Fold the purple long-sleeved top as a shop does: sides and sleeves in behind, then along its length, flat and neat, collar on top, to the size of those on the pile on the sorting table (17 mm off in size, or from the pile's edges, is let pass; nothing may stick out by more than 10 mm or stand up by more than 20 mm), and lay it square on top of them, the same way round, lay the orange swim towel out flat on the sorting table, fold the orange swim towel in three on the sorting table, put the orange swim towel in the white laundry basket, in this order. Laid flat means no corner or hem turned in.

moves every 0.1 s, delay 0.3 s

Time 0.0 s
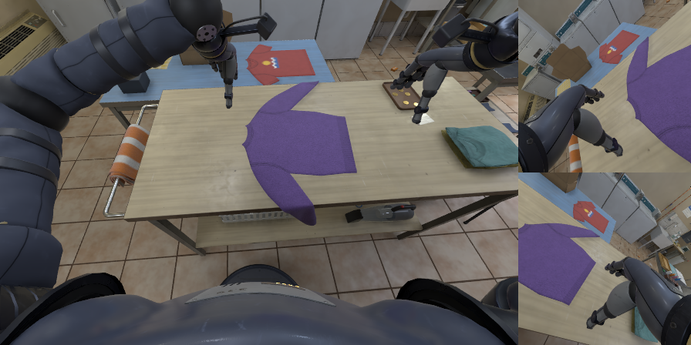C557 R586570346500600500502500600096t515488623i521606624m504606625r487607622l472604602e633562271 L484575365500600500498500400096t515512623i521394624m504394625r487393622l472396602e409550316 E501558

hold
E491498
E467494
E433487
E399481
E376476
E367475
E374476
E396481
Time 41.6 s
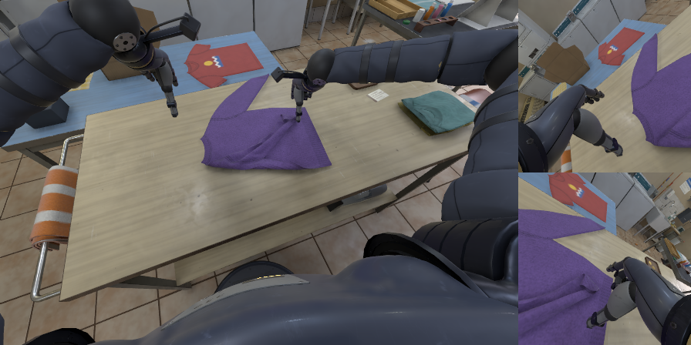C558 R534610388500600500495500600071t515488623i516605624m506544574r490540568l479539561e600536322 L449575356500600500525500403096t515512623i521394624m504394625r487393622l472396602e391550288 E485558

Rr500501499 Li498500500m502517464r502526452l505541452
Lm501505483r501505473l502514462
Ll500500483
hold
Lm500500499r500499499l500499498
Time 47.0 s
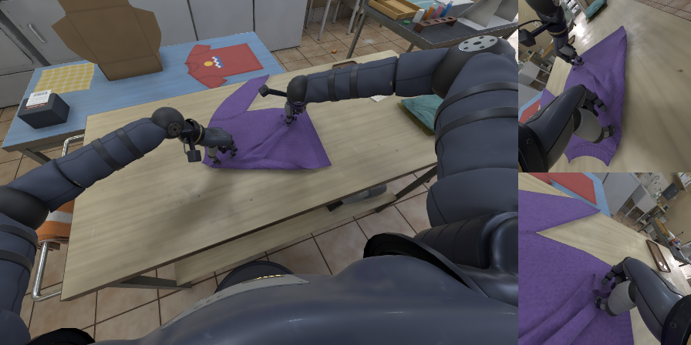C558 R531628393500600500518500598016t515525624i515569626m506543574r490540566l479539560e588545330 L474628347501600500413501450018t515476624i515431625m506456574r490460566l478461559e394579283 E485558

Li500500501
Rt500506500i500495500 Lt501493499i501507499m500500499r500500499l501500499
Rt500507500 Lt502481496i503519495m500500497r500500497l501500497
Ri500494500 Lt503469489i505531487m500500497
R500502501t500507499i500494500 Lt503468487i505531485m500500497r500500497l501500497
Rt500507499i501494500 L500501500i504522489m500500497r500500497l501500498
Rt500507499i501493500 L500501500m500500497l500500498
Ri501493500 L500502500t503475488i504523488m500500497r500500497l500500498
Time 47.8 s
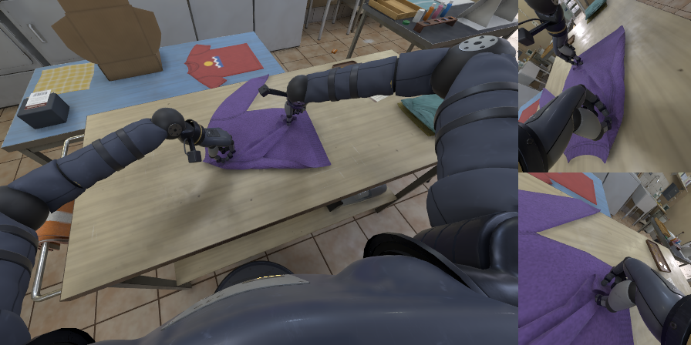C558 R531628393500600500518500598009t515530625i515564626m506543574r490540566l479539560e588544330 L474629347501600500413501450000t517461620i518447621m506456571r490460563l479461557e394579282 E485558

Rt500506500i501493500 Lt503474487i505525486m500500497l500500498
R500502500t500506500i501492499 L500503501t503473487i505526486m500500497r500499497l500499498
Rt500507499i501491498 Lm500500497l500499498
Rt500509499i501491498 Lt503472486i505527485m500500497
Rt501512497i502490497 Lm500499498r499499498l500499499
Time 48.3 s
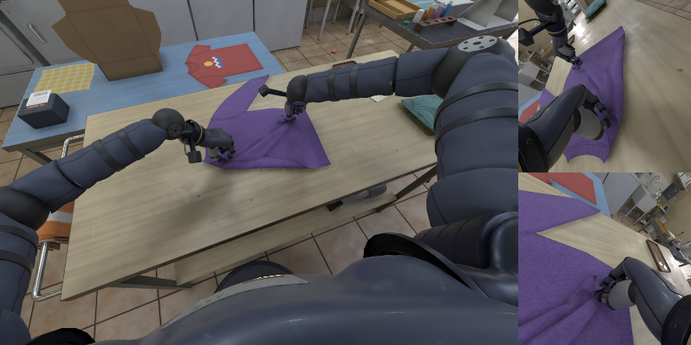C558 R531628393500600500518500598000t515535625i516556627m506543574r490540566l479539560e588545330 L474629347501600500413501450000t516460621i517447622m506456566r490460559l479461553e394579283 E485558

Rt502526490i504476490m500500497r500500498l500500498 Lt503471486l500499499
Rt504538480i507464479r500500497 Li505528484m500499499r500499499
R500502501t505541477i507462476m500500497l501500497 Lr500498499l500499499
Rt505542477m500500497r500500497 L500503500t504470485
Ri508462476m500500497r500500497l501501497
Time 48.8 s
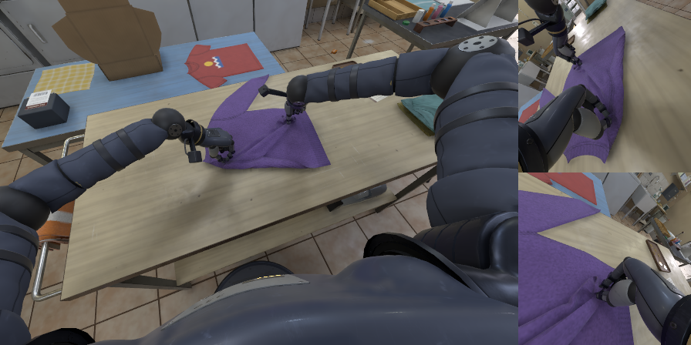C558 R531628393500600500518500598000t515537626i517552626m506543573r490540565l479539559e588545330 L474629347501600500413501450000t516460622i517447623m507455563r490459556l478459551e394579283 E485558

Rm500500497 L499503500i506529483
Rm500500497r500500497l500500498
Rm500500497l500500498
Rm500500497r500501497l500500498 L500502501
Rm500500497l500501498
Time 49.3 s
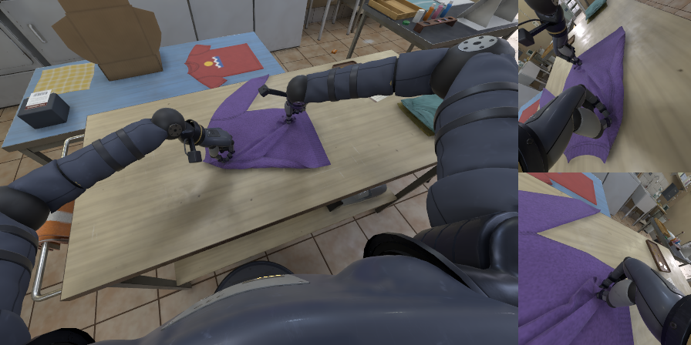C558 R531628393500600500518500598000t515537625i517551626m506544568r490540561l479540555e588545330 L474629347501600500413501450000t516460622i517447623m507455562r490457556l478458551e394579283 E485558

Rl500501498 L500503501t504469484
Rm500501498r499501498
Rl500501499
R501503501m500501499r500501499 Li506530483
Rr500501499
hold
Li506530482
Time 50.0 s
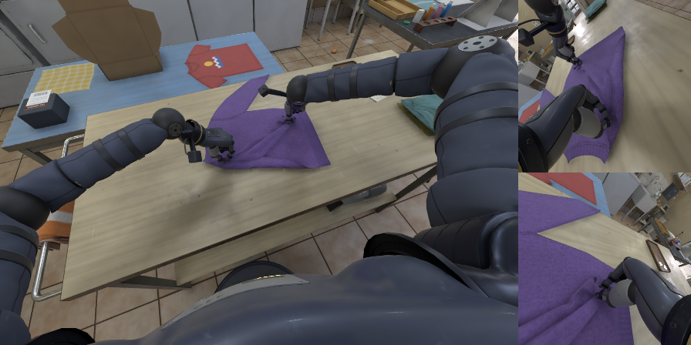C558 R531628393500600500518500598000t515537625i517551626m506545563r490542556l478542551e588545330 L474629347501600500413501450000t516460622i517447624m507455562r490457556l478458551e394579283 E485558

Lt504468483
L499503500
R501501500
R500497499500499500500 L498499499500498501500
R498491498500498500500 L497494497500495501500
R496484495500497500500 L496490496500493501500
R494478492500496500500 L496487494500491501500
R493476491501496500500 L496488493500490500500
R493478491500496500500 L496491493500489500500
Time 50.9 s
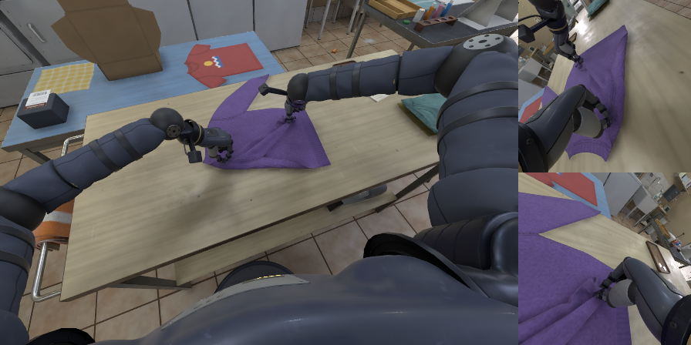C558 R530626392500600500517500599000t515537625i517551626m506545563r490543556l478542551e589544329 L473627346500600500416500446000t516461623i517447624m507455562r490457556l478458551e393578282 E485558

R492479491500497500500e503487497 L495495493499489500500
R491480490500497500500 L496496492499489500500
R490480489500497500500 L495497491500489500500
R490481488500497500500 L496497491500489500500
R491485490500497500500 L497499493500491500500
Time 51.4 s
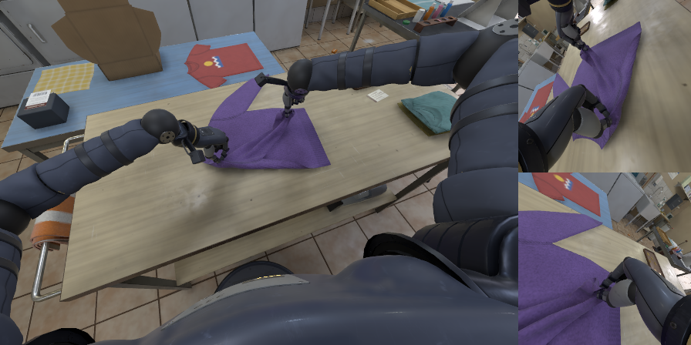C558 R527615388500600500510500599000t515537625i517551626m506545563r490543556l478542551e592538328 L471623343500600500426499433000t516461623i517447624m507455562r490457556l478458551e389577279 E485558

R494491493 L498499496500494501500
R497496496499499500500 L499500498500497501500
L500500499500499500500
hold
R500500500
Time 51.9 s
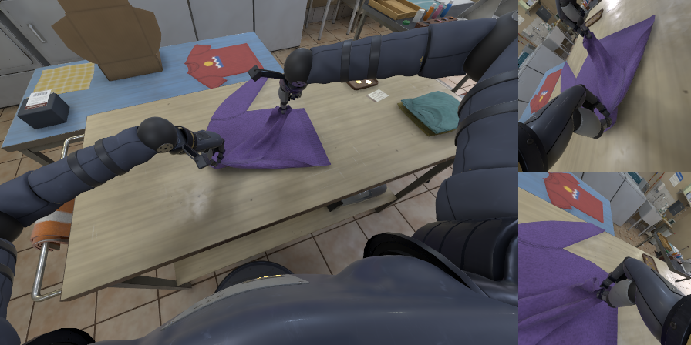C558 R522606383500600501506499600000t515537625i517551626m506545563r490543556l478542551e592534327 L469621339499600499439499421000t516461623i517447624m507455562r490457556l478458551e387578276 E485558

hold
hold
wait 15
R495497503500499500500 L499500501500498500500
R490494507 L497500503500496500500
R486493512500498500500 L496500504500494500500
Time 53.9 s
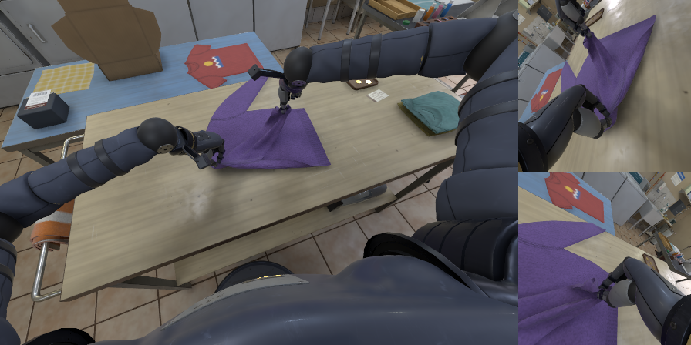C558 R522606382500600500505500600000t514537625i517551626m506545563r490543556l478542551e592534327 L469621339499600499439499420000t516461623i517447624m507455562r490457556l478458551e387578276 E485558

R484494514500497500500e484495506 L495500505500492500500
R484496515500496500500 L496500506500491500500
R486497516501496500500 L497500506501491500500
R489500517 L497501506501492500500
R492503517500498501500 L498502506500492500500
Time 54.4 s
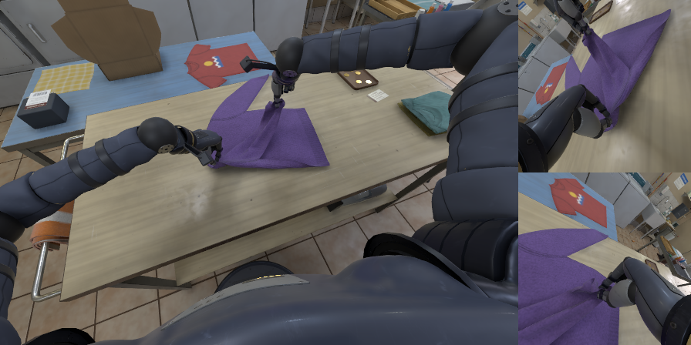C558 R516603388500600500502500600000t514537625i517551626m506545563r490543556l478542551e587533329 L467621341500600499448499415000t516461623i517447624m507455562r490457556l478458551e387578276 E485558

R492508516 L498503507500492500500
R493511517501499500500 L498506507500493500500
R493515517501498500500 L498508507500493500500
R494517516 L498510506500493500500
R496516512500499500500 L499509505501495500500e503502502
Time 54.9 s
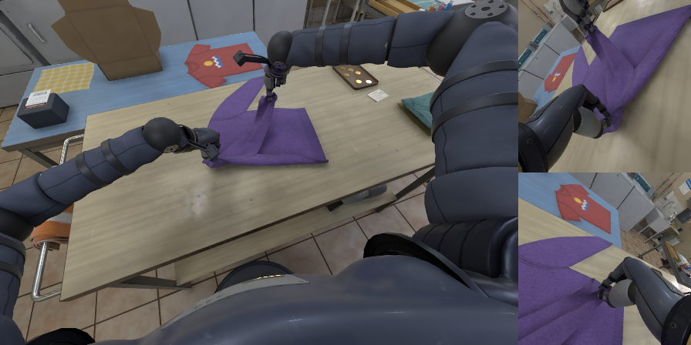C558 R510605397500600500498500600000t514537625i517551626m506545563r490543556l478542551e580535332 L466622344500600500461500408000t516461623i517447624m507455562r490457556l478458551e389580277 E485558

R498512508 L500507503500497500500
R499506504e496502501 L500502502500498500500
Re498497500
hold
hold
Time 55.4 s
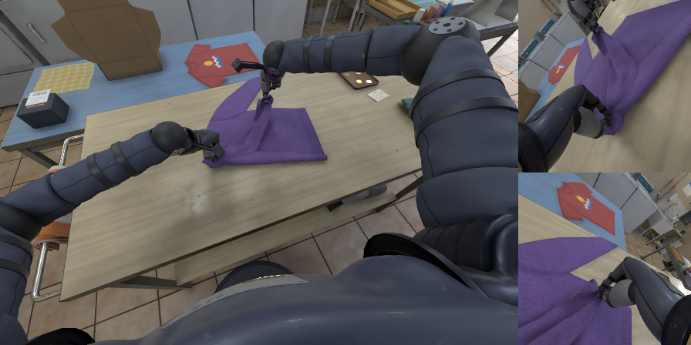C558 R508613403500600500495500600000t513537625i517551625m506545563r490543556l478542551e574540334 L466627347500600500470500405000t516461623i517447624m507455562r490457556l478458551e391582278 E485558

hold
R497501502500499500500 L500500499
R494502504
R491503505500499500500 L500500498
R490503507500498500500 L500501498
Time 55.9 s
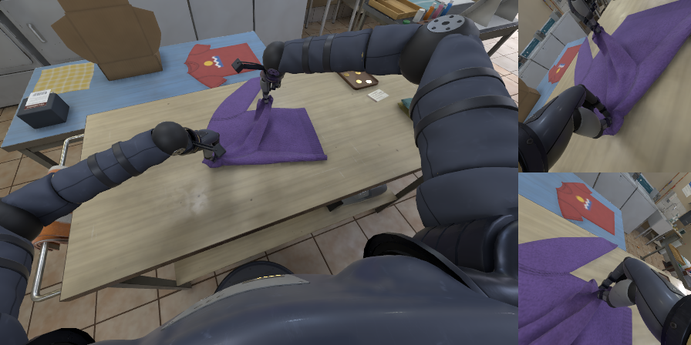C558 R508613404500600500495500600000t513537625i517551625m506545563r490543556l478542551e573540334 L466627347500600500470500404000t516461623i517447624m507455562r490457556l478458551e391582278 E485558

R489504507 L501501498
R489503507501498500500 L501500498
R491502506 L501500498
R494501504 L500500498
R497501502
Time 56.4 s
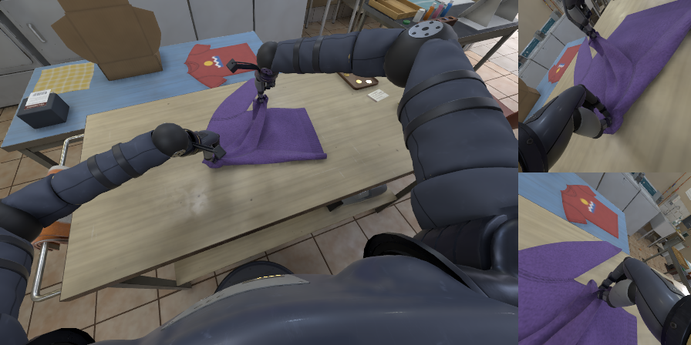C558 R503615407500600500493500600000t513537625i517551625m506545563r490543556l478542551e568542336 L466627346500600500471500404000t516461623i517447624m507455562r490457556l478458551e391582278 E485558

hold
hold
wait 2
R502495496
R505489491
R508485487499500500500
